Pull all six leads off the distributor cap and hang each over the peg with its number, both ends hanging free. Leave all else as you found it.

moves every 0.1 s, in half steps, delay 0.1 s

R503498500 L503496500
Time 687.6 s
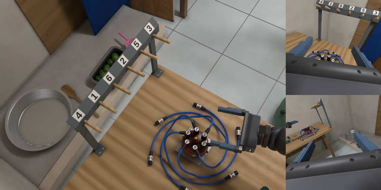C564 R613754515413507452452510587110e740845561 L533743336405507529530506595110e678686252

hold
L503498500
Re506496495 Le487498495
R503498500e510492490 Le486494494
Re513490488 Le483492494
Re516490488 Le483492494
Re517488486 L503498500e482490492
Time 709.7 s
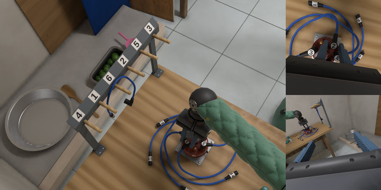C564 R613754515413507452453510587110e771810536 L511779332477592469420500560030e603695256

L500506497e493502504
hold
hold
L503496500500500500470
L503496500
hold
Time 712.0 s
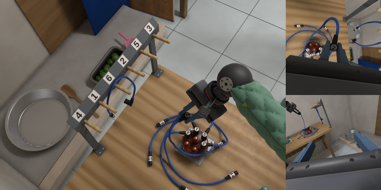C564 R613754515413507452453510587110e771810537 L508725337440579489447470579019e621698247

L497380517508522526500e513510496
Re494506503 L498384518508522526500e506514497
L499382523508522526500e497512503
L499388531506520524500e486510505
L498394551506520527500e471506510
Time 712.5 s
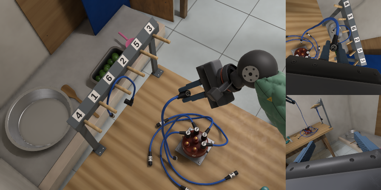C564 R613754515413507452453510587110e772809536 L507695342423563508472455585019e625701246

L499418572506522527500
L494466588508522526500
L491514593508520526500
L486556579508520526500e496504504
Re496498498 L481580553506520524500e510512496
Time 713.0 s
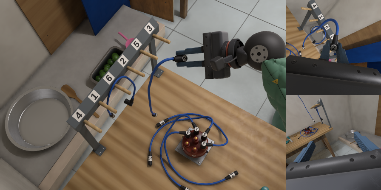C564 R613754516413507452453510587110e771810537 L505681362414543527500447585019e617701249

L480594535505518517500e511510498
Re491508503 L478608526502512511500e500512500
L478602523e487506504
L481600521e477508511
L490556512500500500500e481502509
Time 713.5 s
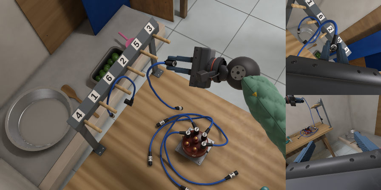C564 R613754515413507452453510588110e772810536 L498706372413529539518445582019e618705249

L498520504e490498504
L504500499
hold
hold
hold
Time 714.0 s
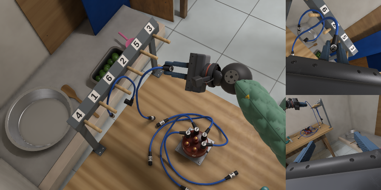C564 R613754515413507452453510587110e772809536 L496714374413529539518445582019e617705249

hold
hold
hold
hold
hold
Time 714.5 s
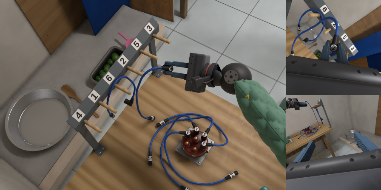C564 R613754515413507452453510588110e772810536 L496714374413529539518445582019e617705250

hold
hold
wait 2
L480500513
L458506525501500501500
L448510532
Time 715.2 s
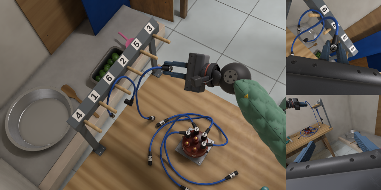C564 R613754515413507452453510588110e772810536 L494714375413529539518445582019e614704250

L449508531
L451508529
L458514525e450494528
L474534516e464500523
L490554507e478504515
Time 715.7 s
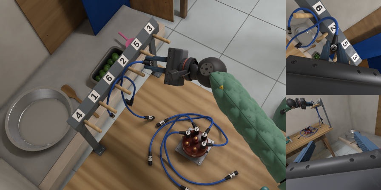C564 R613754515413507452453510587110e771810537 L480719383413529539518445581019e600701258

L498562504
L500568503
L500568503
L501568501
L501574501496502498500
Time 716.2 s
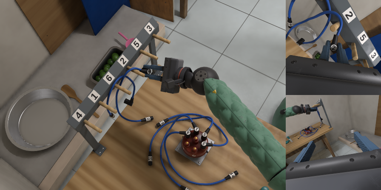C564 R613754516413507452453510588110e772810536 L477736384412528539519445581019e596701260

L499576501492506500500
L498582504483512499500
L500588506476516498500e472500520
L501588507470518498500
L501588507469522499500
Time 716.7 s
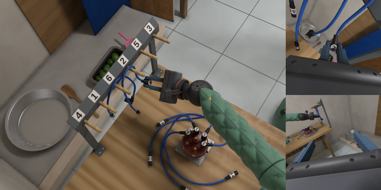C564 R613754515413507452453510587110e771810536 L476759385416533542525455586019e591701263

L501588507469522499500
L500580506472520499517
L501548504483512499500
hold
L504496499499500499500
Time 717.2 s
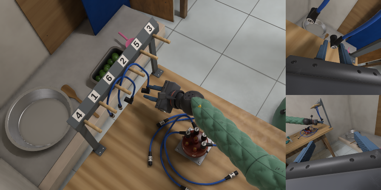C564 R612754516413507452453510587110e772810537 L476781387424544547541477588036e584700269

hold
hold
L501496501
hold
hold
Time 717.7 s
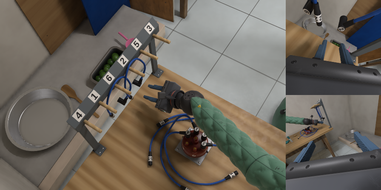C564 R613754516413507452453510588110e772810537 L476781387424545547541477588036e584700269

hold
hold
hold
hold
hold
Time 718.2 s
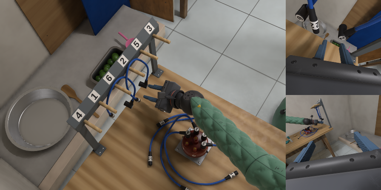C564 R613754515413507452453510588110e772810537 L476781387424545547541477588036e584700269

hold
hold
hold
hold
hold
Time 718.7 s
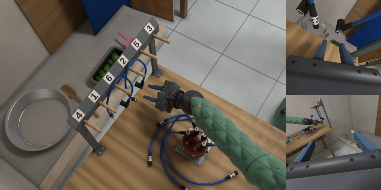C564 R613754515413507452453510587110e772810537 L476781387424545547541477588036e584700269

hold
hold
L530480483
L556464467499498499500
L561456457493496493500
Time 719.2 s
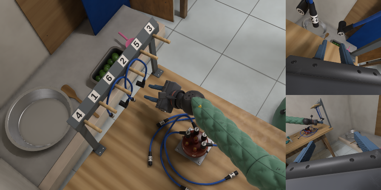C564 R612754516413507452453510587110e772810537 L478779385424545546540477589036e587700267

L557456455488494484500e554494464
L554456452484492477500e549490468
L551450447483492473500
L554454438481492471500
L559460431481490471497e548482472
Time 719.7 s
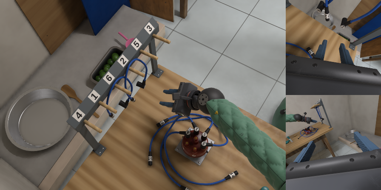C564 R613754516413507452453510587110e772809536 L493768372430561536531481593036e604697256

Re496500498 L561472427481490471500e547486478
L562484423481490471500e546484479
L566496422480490470500e543482482
L566500422480488470500e540482484
Re493506504 L552514432483490473500e523486492
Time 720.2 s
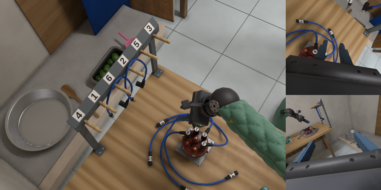C564 R613754515413507452453510587110e772809536 L510762352447583518519491598033e619692248

L533528447484492477500e500490500
L515524469488494484497e486492505
Re496504501 L506514489e486500505
L503500497
hold
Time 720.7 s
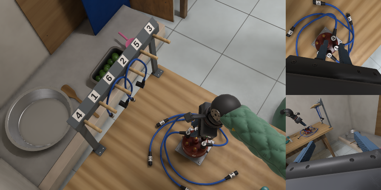C564 R612754515413507452453510587110e771811537 L517768341462592505512500599030e622690247

hold
hold
hold
hold
hold
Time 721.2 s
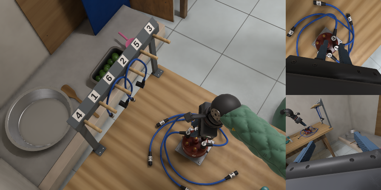C564 R613754515413507452453510587110e772809537 L517768341461592505512500599030e622689247

L494518503
L486540502501500499500
L481546504
L484538501
L490528501e477512511
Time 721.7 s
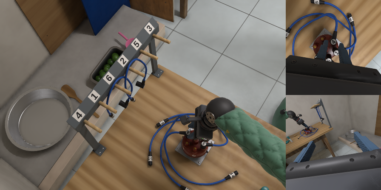C564 R613754516413507452453510588110e772809537 L514775341462592505512499599030e617689249

L494520503e480508508
Re496500498 L497510500e484504507
L500502500
L501502501
hold
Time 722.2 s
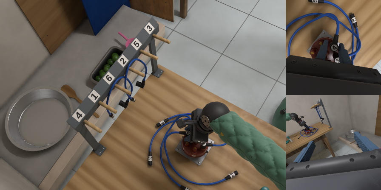C564 R613754515413507452453510587110e772810536 L512781341462592505512499599030e614691250

L503498500500500500470
L503496500
hold
hold
hold
hold
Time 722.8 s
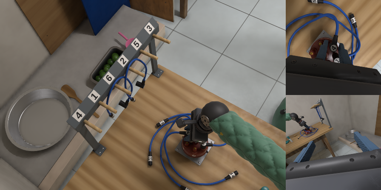C564 R613754515413507452453510587110e772810537 L512781341462592505512499599030e614690250

hold
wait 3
L503486500
L503476500
L503454500
L503428500
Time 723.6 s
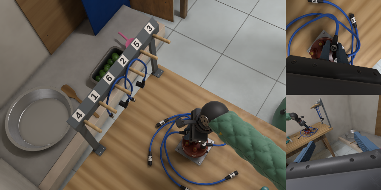C564 R612754515413507452453510588110e772810537 L512780341463593505512499599019e614690250

L500406500505498509500e527504488
L496402498512496513500e536508486
L489398500514496515500e533508486
Re494498500 L485392495515496516500e534506487
L483390494516498518500e531510490
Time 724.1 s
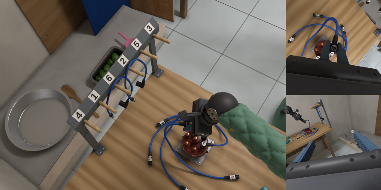C564 R613753516413507452453510588110e772809536 L510755341454588512510492599019e623691247

L486388494516498518500e530516491
Re496498501 L485380495516496518500e523508492
L487388495516496518500e521512494
L486388494516496518500e513514496
L486388494515496516500e507516496
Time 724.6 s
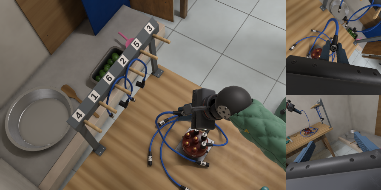C564 R613754515413507452453510587110e772809537 L505725339440577523509479597019e632694244

L486388494515498516500e500512500
L485386492516498518500e494516503
L483386491516496518500e491512503
L478388488516496518500e487508504
Re496500498 L465394480516496518500e479508506
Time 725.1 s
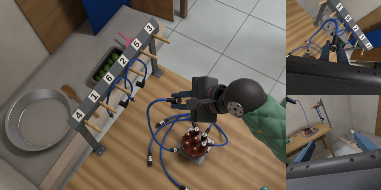C564 R613754515413507452453510587110e771810537 L500695337429563531510466593019e633698244

L453408470516496518500e473512509
L435434457516496518500
L423464449516496518500
L418500450515496519500
L422530461515496519500e490514504
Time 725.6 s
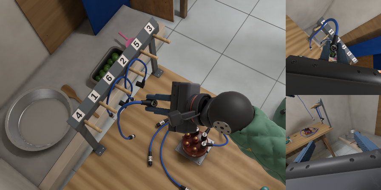C564 R613754515413507452453510587110e771809536 L483678326419546537513454588019e627700245

L437560479516496518500e494518503
L451580497515496516500e494514503
L466592510511496512500e494510503
L474598519507498507500e490508504
L478600520e480504508
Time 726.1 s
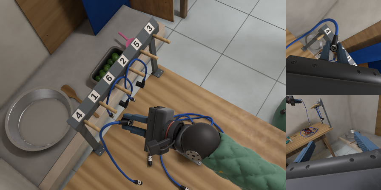C564 R613754515413507452453510588110e771810537 L467698324413530539518445582019e626703246

L481594518500500503500e476504509
L488554511e480502508
L498516504500500500500
hold
hold
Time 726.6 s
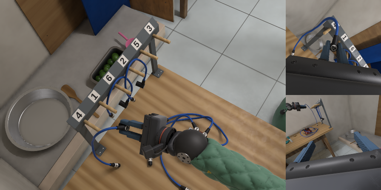C564 R613754515413507452453510587110e772809537 L463714327413529539518445581019e623705247

hold
hold
hold
L501496501
hold
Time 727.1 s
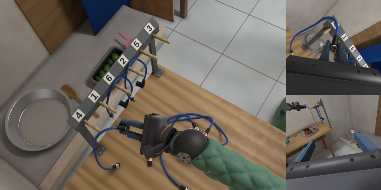C564 R613754516413507452453510588110e772810537 L463714327413529539518445581019e623705247

hold
hold
hold
hold
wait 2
L483500514
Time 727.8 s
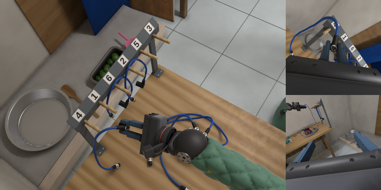C564 R613754515413507452453510587110e772810537 L463714327413529539518445581019e623704247

L459504527
L448508532e435498527
L449508531
L452510528
L458516525
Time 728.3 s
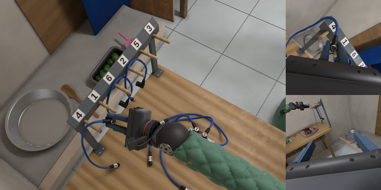C564 R612754515413507452453510587110e772809536 L451717334413529540518445581019e612703252

L474534516
L491552508e477510513
L498564504
L500564503
L501568501
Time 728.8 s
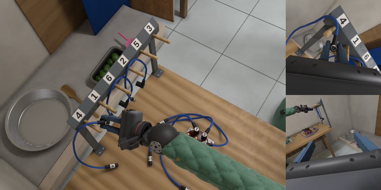C564 R613754515413507452453510588110e772809536 L445731337413529539518445581019e604704255

L501568501499500501500
L500574500494502500500
L500576503490506498500e481510512
L501584504483510497500
L500584506476516498500
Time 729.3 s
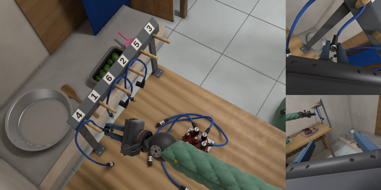C564 R613754515413507452453510588110e772809536 L444751338414531541522449584019e602708257

L501576507475518499500
L501566507477516499500
L501556504480514499500
L501544504485510498500
L503534503487508498500
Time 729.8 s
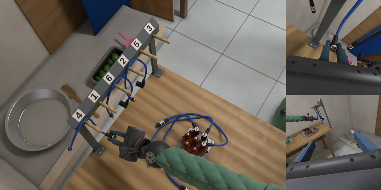C564 R613754516413507452453510587110e772809537 L444771339421540545534467588019e593700262

L503528503489508500500
L503530503489506500500
L501530504489506500517
L501522504492506500500
hold
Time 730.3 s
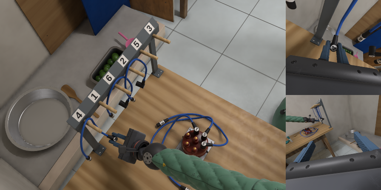C564 R613754515413507452453510588110e772810537 L443780340424545546540477589019e588697266

hold
hold
hold
hold
hold
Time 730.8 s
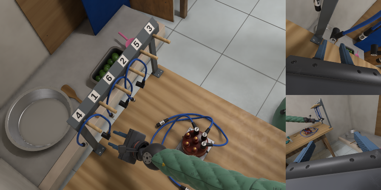C564 R613754515413507452453510587110e772809537 L443780340424546546540477589036e587697266

hold
hold
hold
hold
hold
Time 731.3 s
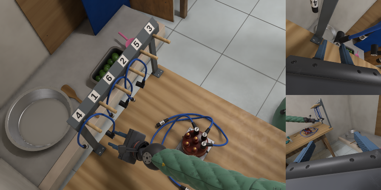C564 R613754515413507452453510587110e772809537 L443781340424546546540477589036e587697266

hold
hold
hold
hold
hold
